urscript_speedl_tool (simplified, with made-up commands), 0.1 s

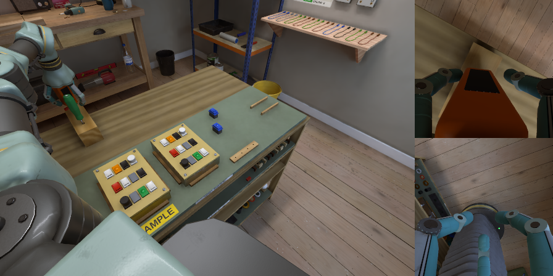R 517 434 65, 0 100 0, -14 0 -99, 38, tips 0 -27 146, 23 14 146, -23 13 147. L -525 444 642, -14 98 16, -14 -18 97, 68, tips 0 41 146, 36 -22 147, -37 -20 146. Base. Head 36 46. Camera 582, 0 72 70, 100 0 0

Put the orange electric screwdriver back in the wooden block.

right: speedl(in_tool([0.000, 0.000, 0.000, 0.00, 0.00, 0.00]), a=5)
right: rq_move(187)
right: set_thumb([0.000, 0.000, 0.000])
right: set_index([0.000, 0.000, 0.000])
right: set_middle([0.000, 0.000, 0.000])
left: speedl(in_tool([0.005, 0.003, -0.025, 0.00, 0.00, 0.00]), a=5)
left: rq_move(134)
left: set_thumb([0.000, 0.000, 0.000])
left: set_index([0.000, 0.000, 0.000])
left: set_middle([0.000, 0.000, 0.000])
set_base([0.000, 0.000, 0.00])
set_head([0.00, 0.00])
